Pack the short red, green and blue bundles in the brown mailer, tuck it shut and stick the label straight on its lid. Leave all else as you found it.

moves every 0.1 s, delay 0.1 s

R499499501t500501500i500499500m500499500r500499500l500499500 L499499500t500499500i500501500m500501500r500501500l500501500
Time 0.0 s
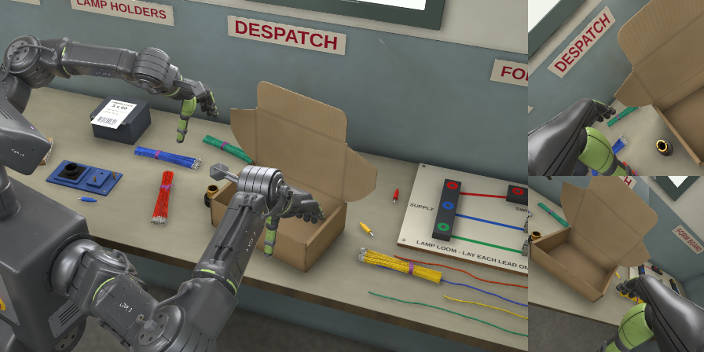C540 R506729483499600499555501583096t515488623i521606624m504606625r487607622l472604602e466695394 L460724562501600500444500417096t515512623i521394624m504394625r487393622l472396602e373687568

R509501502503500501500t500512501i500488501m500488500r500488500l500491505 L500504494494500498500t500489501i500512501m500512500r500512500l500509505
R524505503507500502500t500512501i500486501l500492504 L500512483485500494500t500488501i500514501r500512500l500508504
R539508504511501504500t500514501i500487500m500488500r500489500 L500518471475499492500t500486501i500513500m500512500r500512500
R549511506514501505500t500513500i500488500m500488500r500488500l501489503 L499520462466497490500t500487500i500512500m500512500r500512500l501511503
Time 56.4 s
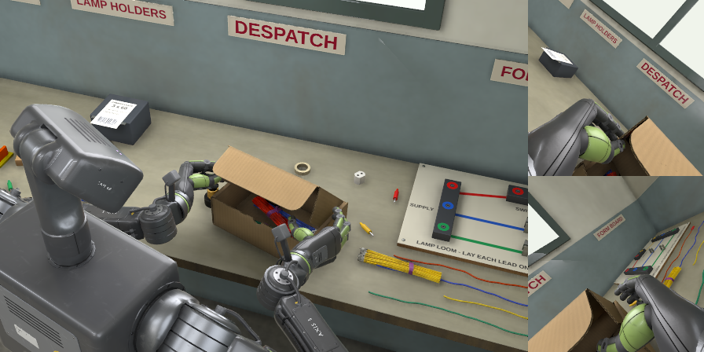C540 R522742506481520596598494520076t515501624i521593626m504592626r487592621l472592608e539744385 L474743545586517548548505412000t514463625i520447626m504448625r487452621l472451609e374753518

R513488483497481498500e514461463
R515483484494483496500e518449471
R511479490491486495500
R506480496488489493500 Lt506483493m500504498r500501500
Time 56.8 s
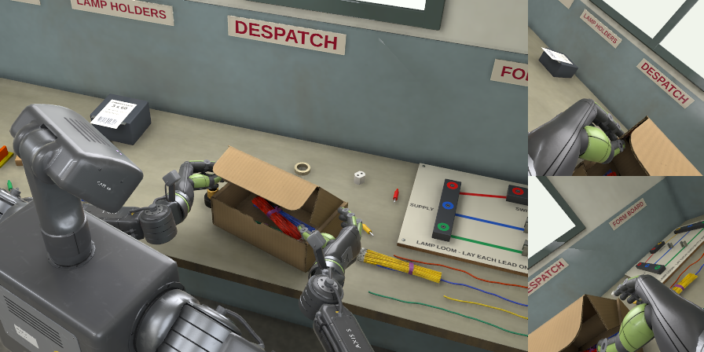C540 R527737499458528586589493546076t515501624i521592625m504592626r487592621l473591609e546725373 L474743545586517548548505413000t514462625i520447626m504448625r487452621l472451609e374753518

R502480501486491491500
R500482504485493491500
R498482505484493491500
R497482506484493490500
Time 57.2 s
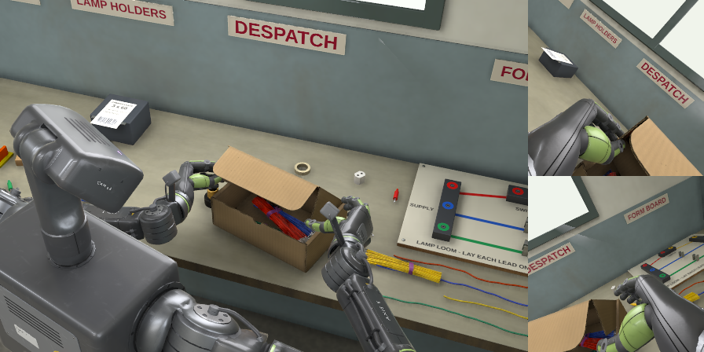C540 R528730499452550572581493558076t515501624i521592625m504592626r487592621l473591609e551712377 L474743545586517548548505412000t515463624i520447626m504448625r487452622l472451609e374753518

R496483507485493490500
R494484508485493490500
R492484510485493490500
R490485511485493490500
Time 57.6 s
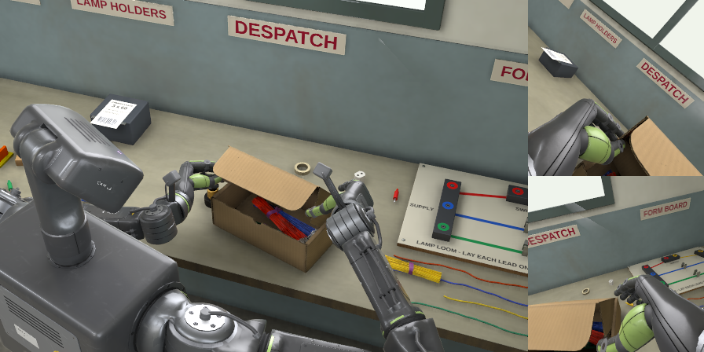C540 R527725502455571554574496567076t515501624i521592625m504592626r487592621l473591609e553706389 L474743545586517548548505412000t515463624i520447626m504448625r487452622l472451609e374753518

R486486513484493491500
R483487516484493491500
R478490520485493490500
R472493524485493490500e490477555
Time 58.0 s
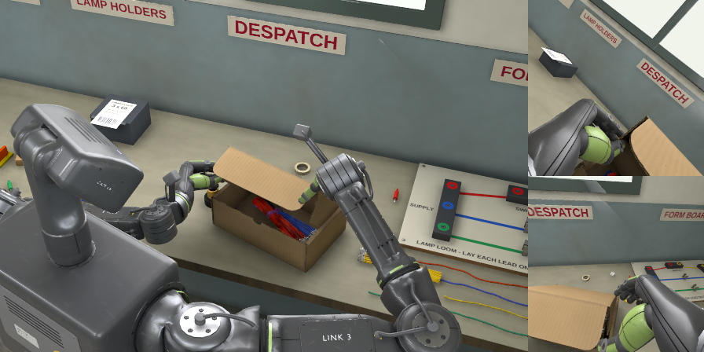C540 R521720507462587530566503575076t515501624i521592625m504592626r487592621l473591609e553699409 L474743545586517548548505412000t515463624i520447626m504448625r487452621l472451609e374753518

R464496530485494490500
R459498534486494490500
R460503533488494491500
R466507529490495493500
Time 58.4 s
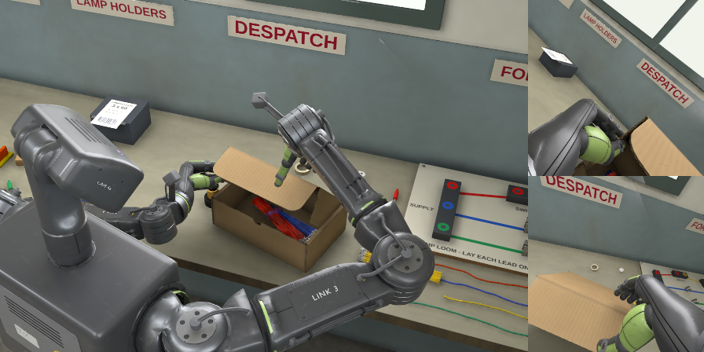C540 R507720520473596507559511580076t515501624i521592625m504592626r487592621l473591609e543690436 L474743545586517548548505412000t515463624i520447626m504448625r487452621l472451609e374753518

R478513521494498496500
R489516512
R497511504
R499503500
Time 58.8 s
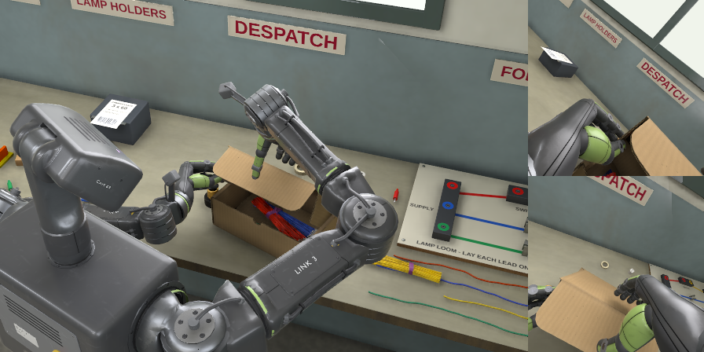C540 R498726528478597498557515581076t515501624i521592625m504592626r487592621l473591609e537691445 L474743545586517548548505412000t515463624i520448626m504448625r487452621l472451609e374753518

hold
R500499499
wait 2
R501499499
hold
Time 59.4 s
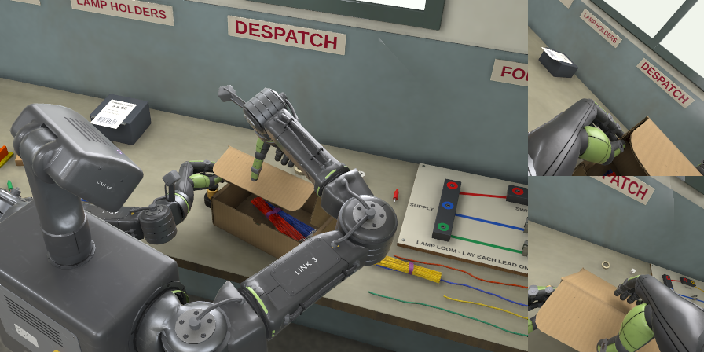C540 R499726528478597499557514581076t515501624i521592625m504592626r487592621l473591609e537691445 L474743545586517548548505412000t515463624i520448626m504448625r487452621l472451609e374753518

R501499498
hold
R500499499
hold
R499500499t500503500i500499500m500499500r500498500l500501500 L500501500499502502500t503491497i500505498m500501499
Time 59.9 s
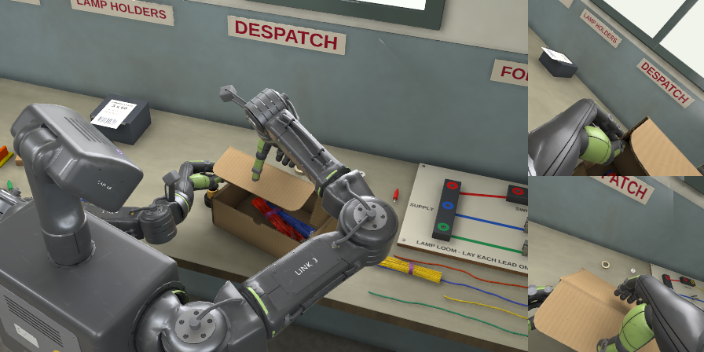C540 R499726528478597499557514581076t515501624i521592625m504592626r487592621l473591609e537691445 L474743545586517548548505412000t515463624i520448626m504448625r487452621l472451609e374753518

R499500498501500499500t500510501i500495501m500497500 L500499500500503502500t500499500i500501500m500501500
R499501497t500504500i500498500m500499500 L499499499500505502500t500502500i500498500m500498500r500498500l500498500
R499501497501500499500t500511500i500494500m500497500 L498499499500508502500t500503500i499496500m500496500r500495500l499496500
R499501497501500499500t500496500i500501500m500499500 L496499498499512502500t501509499i500487499m500487500r500485500l500487500e475494499
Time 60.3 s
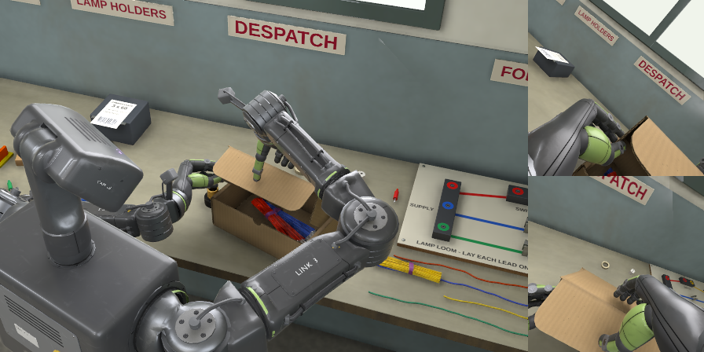C540 R499727527479598500558512581065t515509625i521588626m504590626r487591621l473592608e537691444 L474743545589519541541506409005t515466625i520445626m504446625r487450621l472449609e370751519

R498501497502500499500t500495500i500502500 L494499498500516501500t501515499i500482500m500486500r500481500l500480500e467492496
R498501497t500498500i500501500r500494500l500495501 L492498498500518500500t500509500i501488500m500488501r500486500l500484500e462489495
R498501497501500499500t500510500i500496500m500498500r500493500l500494501 L491497499500519500500t500503500i501496500m500494500r500492500l500491500e462487493
R498503496503500498500 L488496500500519500500t500498500l500496500e462484493
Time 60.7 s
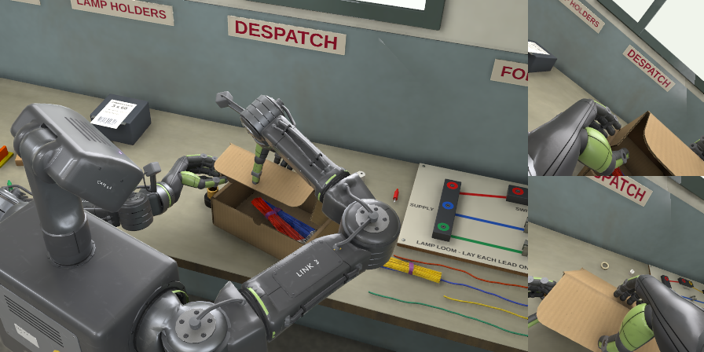C540 R498727527480598502558510581066t515508625i521588626m504590625r487588621l473587609e538692444 L471742544596520518517506402032t515478624i521430626m504431625r487432621l472430609e355747516

R498506496507500495500t500508499r500498500e504501494 L483494503501519500500t500498500e461478494
R498508495510500492500m500498500 L476491510501518500500t500500501i500499500m500499500r500498500l500498500e459472493
R497509495513500491500t500504499i500497500m500497500r500499500l500498500 L468490519501517500500t500501500i500499500e459467491
R497511494514500490500t500504500i500496500m500496500l500497500 L464493527501513499500e465468490
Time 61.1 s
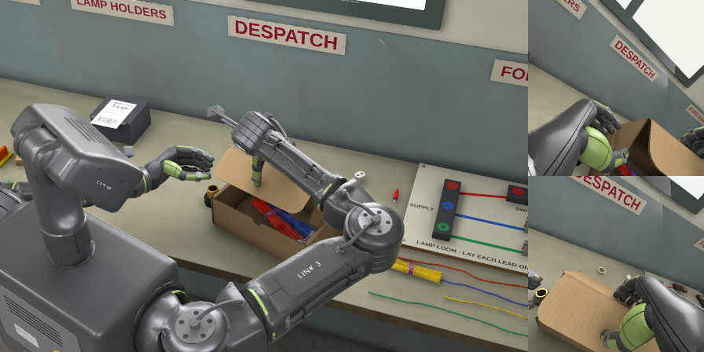C540 R497730526491598516558492581057t515515624i521586626m504588625r487586621l473585609e540693441 L461740548598520492490507401031t515477625i521430625m504430625r487429621l472428609e338735513

R497511494515500489500t500504500i500495500 L464499534501507499500e476479490
R498511495515500489500t500504500m500497500r500499500l500498500 L465503538502503500500e485487492
R498512496515500489500t500504500i500495500m500496500l500498500 L466505539503500501500
R499512496515501489500t500505500r500499500l500498500 L466505537506498504500
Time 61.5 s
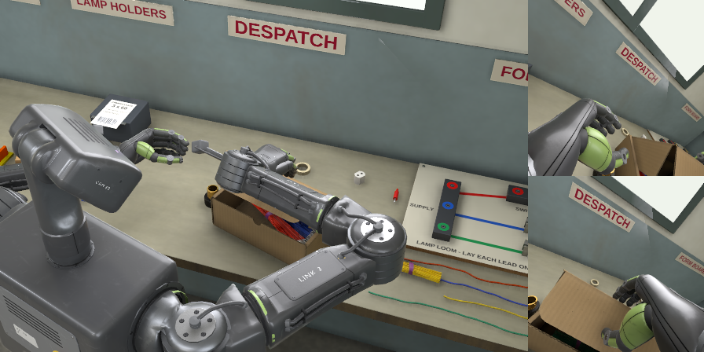C540 R497734525506592538554465576051t515517624i521582626m504584625r487585621l473582609e541697440 L445741564597521486484510402032t515477624i521429625m504430625r487429621l472427609e329728510

R499512496515500490500t500505499i500496499m500497499l500498500 L465506533509496508500
R499512497515500490500t500505499i500496499m500497499l500497500 L467506528511494511500
R500512497515500489500t500505499i500496500m500497500r500499500e495516505 L471506522512493512500
R499513497514500489500t500502500i500498500m500499500l500499500e496515505 L474505518512493513500
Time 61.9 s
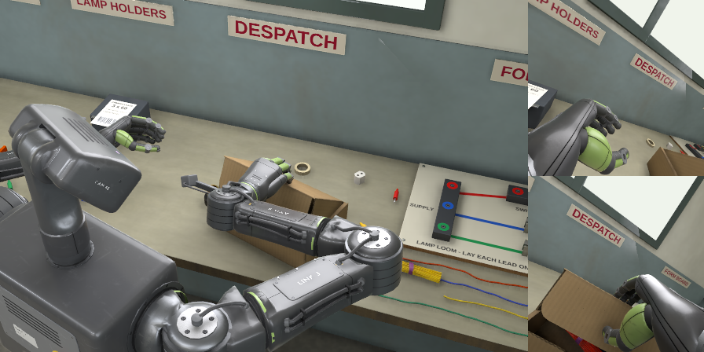C540 R496738524520580557547441566046t515520624i521580625m504581625r488585621l473578609e541704440 L430745577593536498489523403032t515477624i521429625m504430625r487429621l472427609e325722508

R498516496514500490500t500499500i500501500m500501500r500501500l500502500e494518506 L476505516512493513500
R497518494510501493500t500504500i500496500m500499500r500492500l500499500 L479504514513493513500
R497517494503501497500 L480504513512493513500
R496517492497501501500t500502500i500497500m500499500r500497500l500499500 L481504512512493512500
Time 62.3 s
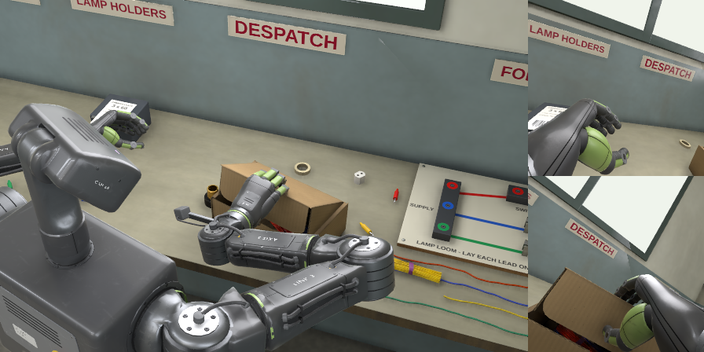C540 R495744522527569567541428556045t515521624i521580625m504581625r487580621l473578609e539711442 L420748585584552515493538408032t515477624i521429625m504430625r487429621l472427609e323719505

R496517489492503502500t500500499i500501500r500504500l500501500 L482504510512493512500
R496516487490504503500t500499500i500503500m500502500r500506500l500503500 L482505509512493513500
R496517487489503504500t500495500i500504500m500503500r500506500l500505500e497504503 L482504509512494513500
R498518489490502504500t500494501i499503500m500503500r500506500e498503502 L483503508512494512500
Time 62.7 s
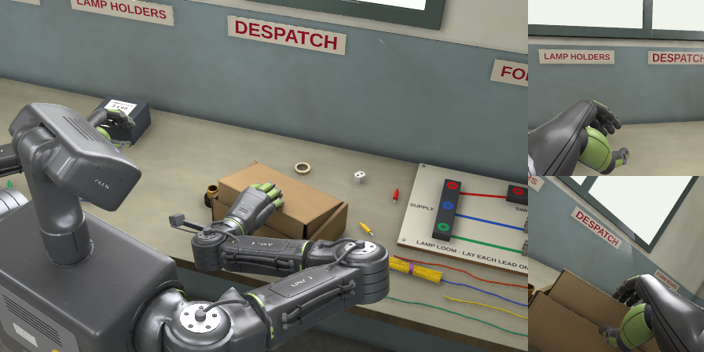C540 R493751518526578557546438564051t515520624i522585625m504586625r487586621l473581609e537714443 L410751591570563534494553415032t515477624i521429625m504430625r487429621l472427609e321719503

R499517492491501505500i499501500l500504500 L483503508512493512500
R500516495492501505500t500498500r500501500l500502500 L483504508512493513500e499505496
R501514497494501505500r500496500 L482504509513493513500e499505496
R501511498495501503500i500498500m499496500 L482505509512493512500
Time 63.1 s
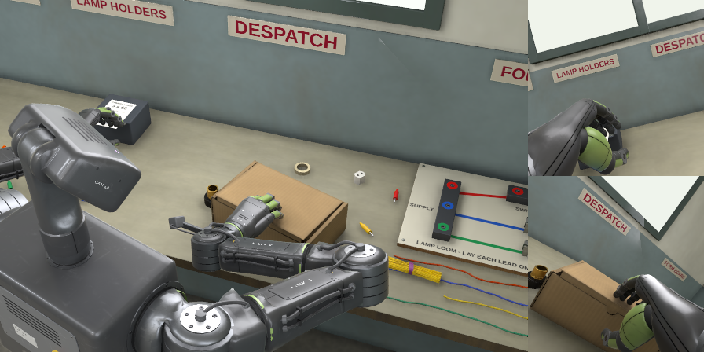C540 R492758516521585549550448569058t515516624i521587625m505590625r487588621l472585609e538715443 L402753595553567552490566425032t515477624i521429625m504430625r487429621l472427609e320721501

Rm499495499 L483506509512493512500
Ri500499500 L483505509512493513500
Rm499494499 L483505509512493513500
R501500498500500501500 L485504508511494511500
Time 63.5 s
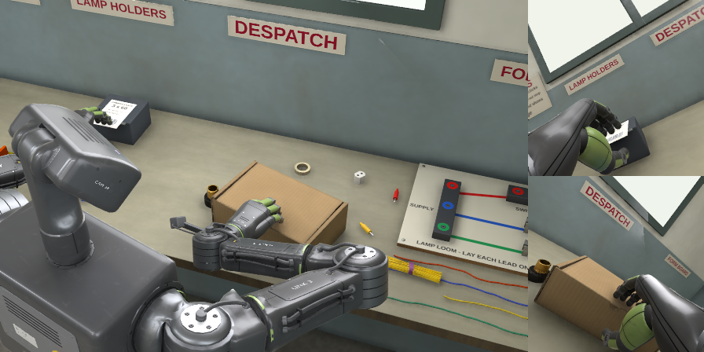C540 R492759516521586547550450570057t515516624i521586625m504589624r487586621l472585609e537716443 L393756600534565568484576436032t515477624i521429625m504430625r487429621l472427609e321726499

Rm499494500 L489503506508495508500
L493501503505497505500
Rm500494500
R501501499i500499500 L500499499
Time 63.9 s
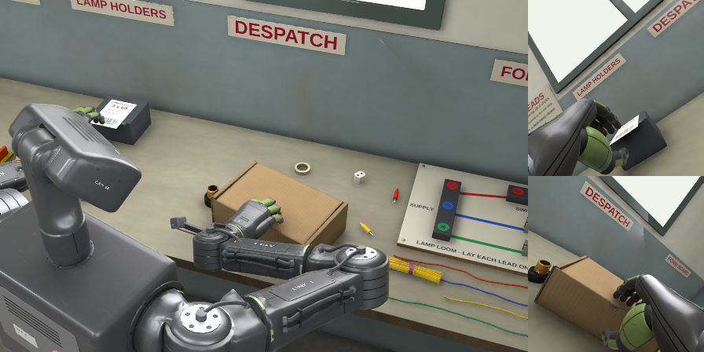C540 R492759515520586547550450570057t515516624i521586625m504589624r487586621l472585609e538716442 L390757603525561575480579442032t515477624i521429625m504430625r487429621l472427609e322730498

Ri500498500m500493500
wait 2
Rm500493500
L501498499
Rm500493500
L501498499
L501498499
Rm500493500
R500499498 L501499500i500501500r500501500l500501500
R500488497m500492500 L503500507t500495500i500503500m500501500e505502506
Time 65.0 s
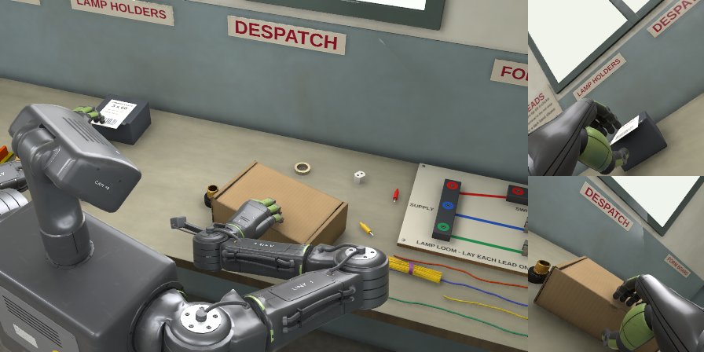C540 R492759516520586547550449570055t515516624i521584625m504588625r487586621l472585609e538716442 L390757603526561575481579442032t515477624i521429625m504430625r487429621l472427609e322730498

R501476497498500501500t500502500i500495500m500491500r500495500l500496500 L504502514t500496500i500505500m500504500r500504500l500505500e509506509
R509470498495495500500m500494500 L504501515t500496500m500504500r500504500l500504500e511508510
R517472499492490500500i500495500m500496500r500495500l500496500 L504501512500499500500m500501500e510508508
R522479499490488501500t500499500i500499500m500500501r500495500l500498500 L504498509t500493499i500504499m500501500e508506507
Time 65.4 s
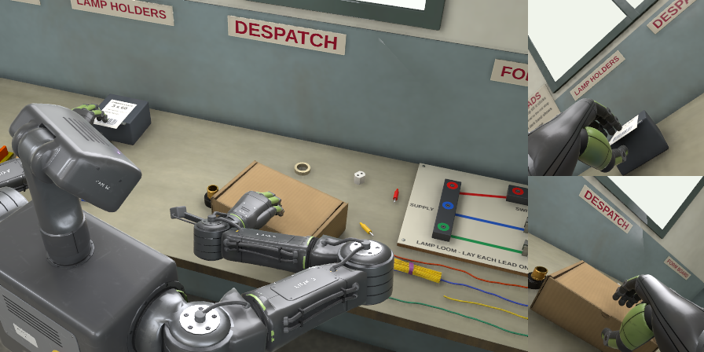C540 R494750515518588543547454575047t515517624i521580625m504578625r488581621l473581609e542707437 L392758608526562575481579442024t515473624i521434625m504434625r487433621l472432609e326733502

R523487499489487501500t500504500i500498500m500499500 L504498508t500499500i500501500r500506500l500506500e507505506
R523491500489487501500t500500501i500497500 L502498505t500496499i500503499m500502499r500506500e505503504
R523491501489487501500t500503500 Lt500498501i500504500m500505500l500505500e502501501
R523491501489487501500t500498500 L500499499t500498501r500505500l500505500
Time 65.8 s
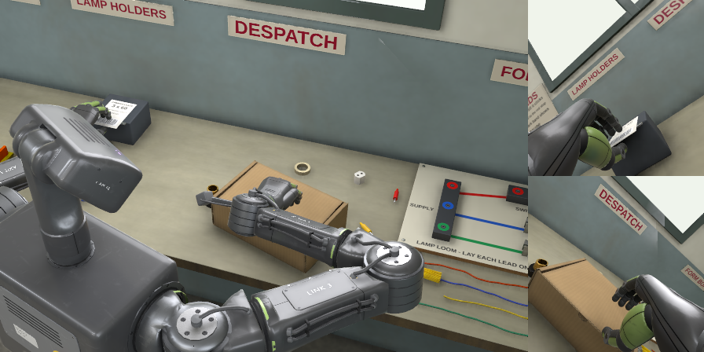C540 R503745515510595530531468589043t515518625i521577625m504576625r488577622l473579609e549697425 L393758612525562575481579441017t515469623i521437625m504435625r487439621l472437609e328734504

R523492500489487501500t500499500 Lt500498501m500504501r500505500l500505500
R523492500489487501500 Lt500496500i500504500m500504500r500505500l500506500
R523492500489487501500 Lt500495500m500505500r500505500l500506500
R523492500489487501500 Lt500495500i500504500m500505500r500505500
